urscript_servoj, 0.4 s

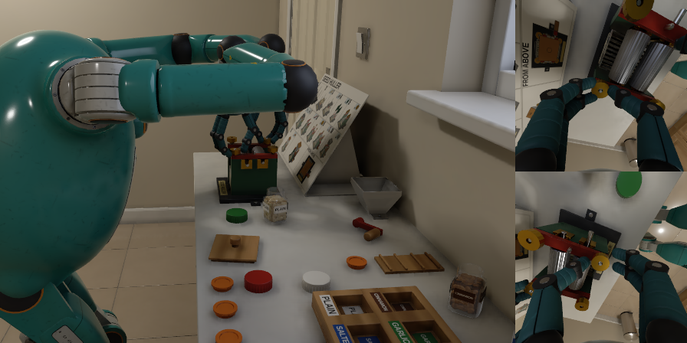R joints 102 45 -64 115 -88 96 88, 399 -39 953, 3 1 -100, -100 -6 -3, 32, tips 0 -25 146, 12 24 147, -12 24 147. L joints 107 38 -71 81 -85 94 -116, 522 25 953, -4 -1 -100, -100 4 4, 13, tips 0 17 145, 12 -15 146, -12 -12 145. Torso joints 435. Base. Camera -103 -1102 1284, 45 84 -32, 89 -46 2
servoj([1.7715, 0.7911, -1.1174, 2.0110, -1.5351, 1.6820, 1.5390]) # right
rq_move(190) # right
set_thumb([0.000, -0.025, 0.146]) # right
set_index([0.012, 0.024, 0.147]) # right
set_middle([-0.012, 0.024, 0.147]) # right
servoj([1.8751, 0.6555, -1.2332, 1.4062, -1.4840, 1.6423, -2.0260]) # left
rq_move(229) # left
set_thumb([0.000, 0.017, 0.145]) # left
set_index([0.012, -0.015, 0.146]) # left
set_middle([-0.012, -0.012, 0.145]) # left
set_torso([0.435])
set_base([0.000, 0.000, 0.0000])

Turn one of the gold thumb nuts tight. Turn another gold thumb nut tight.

servoj([1.7702, 0.7922, -1.1175, 2.0110, -1.5354, 1.6813, 1.5376]) # right
servoj([1.8710, 0.6528, -1.2269, 1.4027, -1.4883, 1.6485, -2.2240]) # left
rq_move(255) # left
set_thumb([0.000, -0.013, 0.129]) # left
set_index([0.012, 0.008, 0.136]) # left
set_middle([-0.012, 0.006, 0.136]) # left
set_base([0.000, 0.000, -0.0003])
